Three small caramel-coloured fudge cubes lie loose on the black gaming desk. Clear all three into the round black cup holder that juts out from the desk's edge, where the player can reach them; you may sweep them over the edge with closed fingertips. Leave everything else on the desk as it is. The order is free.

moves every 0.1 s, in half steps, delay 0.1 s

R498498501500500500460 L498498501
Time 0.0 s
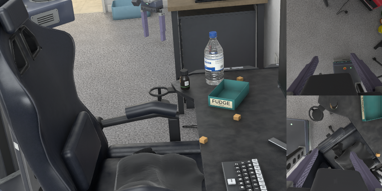C526 R495653680500600500569500427080e473590692 L464653928500600500569500427080e446590911

R501498497502502496460
R505498488506506494460
R510496478509514488460
R516494468513520483462
R517492462518524478500
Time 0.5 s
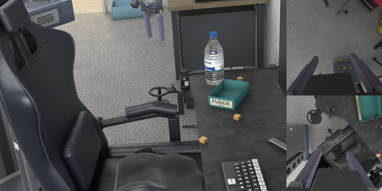C526 R497653677506600504564500423056e472590689 L464653928500600500569500427080e446590911

R520488458518524476500
R521484456517526474500
R522480455515526473500
R522476455514528471500
R521474456512528472500
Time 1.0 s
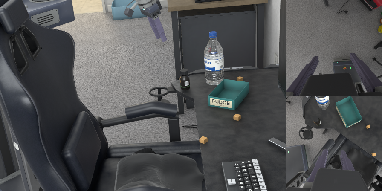C526 R502650667529595515545500411032e466590675 L464653928500600500569500427080e446590911

R520470454509528472500
R521468453509528472500
R522466455509528472500
R523462452506528471500
R523460452505528472500
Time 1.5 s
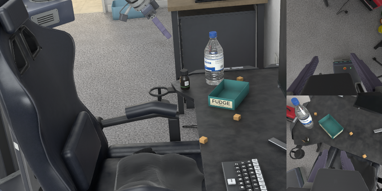C526 R508642655554583513523500403032e457590666 L464653928500600500569500427080e446590911

R522458450503530473500
R523458448501530474500
R525458447501530474500
R524458442499532475500
R525460439498534476500
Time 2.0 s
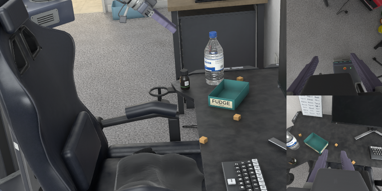C526 R514633641573568498497500400032e452590662 L464653928500600500569500427080e446590911

R526464437496536481500
R527470434495538484500
R526474429496540489500
R525480428497540490500
R525486428497540495500
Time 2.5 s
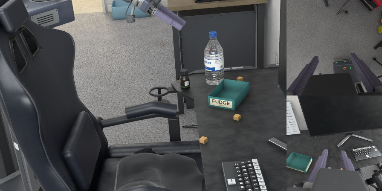C526 R521626624577557471465500406032e455590661 L464653928500600500569500427080e446590911

R526492425498540497500
R524494429499538498500
R522496434500536500500
R517498446500530500500
R513496462500522500500
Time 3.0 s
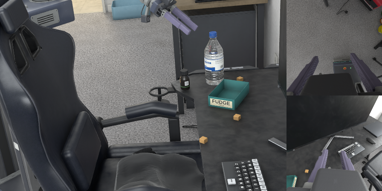C526 R527625606565555448437500422032e467590658 L464653928500600500569500427080e446590911

R506496478500514500500
hold
hold
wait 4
R497496502
hold
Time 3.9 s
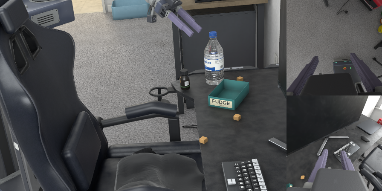C526 R529625602561555442431500428032e473590656 L464653928500600500569500427080e446590911

hold
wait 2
R499500503 L498504501
R499508503e500510500 L498510501e500510500
R499516503e500520500 L500518500e500520500
R498524501e500528500 L501526502e500528500
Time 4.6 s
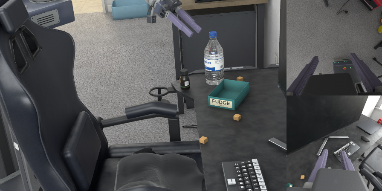C526 R528626603561555442431500428032e472591656 L464654928500600500569500427080e446591911

R498532501e500534500 L499534503e500534500
R498538501e500542500 L498542501e500542500
R498546501e502546499 L498548501e500546500
R498550501e502548496 L498554501e500548500
R500556500e504548495 L498560501e500548500
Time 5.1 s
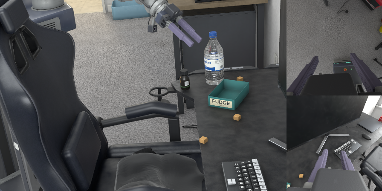C526 R528635603561555442431500428032e472600656 L464663928500600500569500427080e446600911

R498554501e502548496 L498560501e500548500
R498552501e502548499 L498560501e500548500
R498552501e502548499 L501560502e500548500
R499550503e502548499 L499560503e500548500
R499552503e502548499 L498562501e500548500
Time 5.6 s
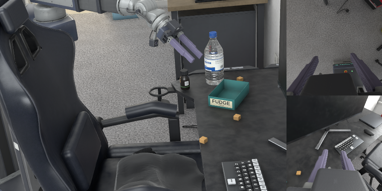C526 R528648603560556443431500428032e473613656 L464675928500600500569500427080e446613911

R498552501e502548499 L498562501e500548500
R500552500e501548497 L500562500e500548500
R500552500e502548499 L500562500e500548500
R498552501e500548500 L498562501e500548500
R498548501e498548501 L498560501e500548500
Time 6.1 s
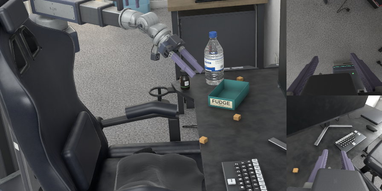C526 R528661603560557443431500428032e473625656 L464688928500600500569500427080e446625911

R498548501e498548501 L498560501e500548500
R499550503e500548500 L498560501e500548500
R499552503e500548500 L498560501e500548500
R498552501e500548500 L499560503e500548500
R498552501e501548497 L501562502e500548500
